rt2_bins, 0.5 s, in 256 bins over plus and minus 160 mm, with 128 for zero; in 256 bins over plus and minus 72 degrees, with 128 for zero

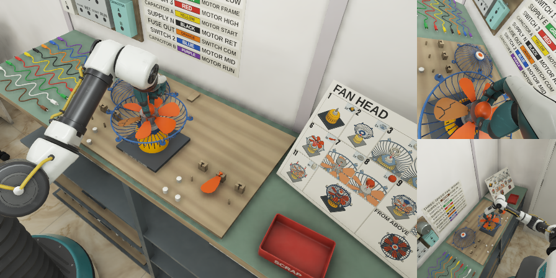R 499 -385 163, 0 -1 -100, 83 56 -1, 27, tips 14 27 124, 24 68 125, 6 68 125, -9 40 58, -21 40 52. Base. Camera 18 -861 731, 60 35 -72, 52 -85 1

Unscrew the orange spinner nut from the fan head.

0 129 129 128 128 128 195 181 127 113 131 129 136 129 128 136 130 128 127 128 128 127 128 128 128 128
